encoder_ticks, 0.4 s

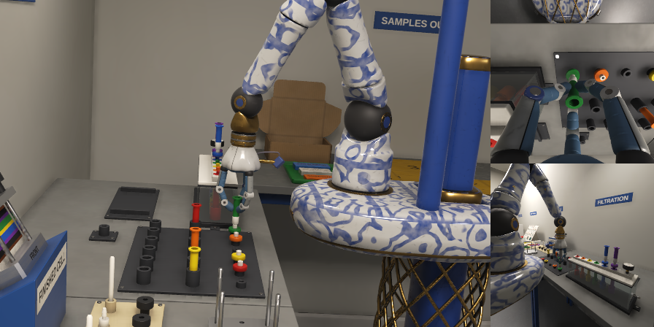R joints -44 23 -42 140 38 26 -91, 358 29 75, 2 1 -100, 50 87 2, 8, tips 0 -10 144, 11 7 145, -10 7 145. Torso joints 568. Base. Camera 450 1569 512, -7 -98 -21, -100 5 7
1552,2313,1569,3638,2481,2347,1012,8,0,-10,144,11,7,145,-10,7,145,568,0,0,2048

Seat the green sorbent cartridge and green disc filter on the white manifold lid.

1590,2339,1612,3637,2522,2325,977,42,0,22,118,-28,-16,103,29,-17,102,566,0,0,2048
